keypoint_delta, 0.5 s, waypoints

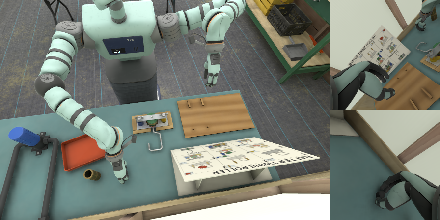R -154 708 78, 0 100 0, 16 0 -99, 21, tips 13 22 104, 20 55 105, 5 56 105. L 180 507 406, 0 100 0, -16 0 99, 26, tips 12 -20 105, 20 -59 105, 5 -58 105. Base. Camera 1545, 2 88 47, 100 -2 0

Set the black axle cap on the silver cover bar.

R500500500503500479497500521t500504500i500495500m500495500 L500500500501500495499500504t500500501i501499500m500500501 B500500500
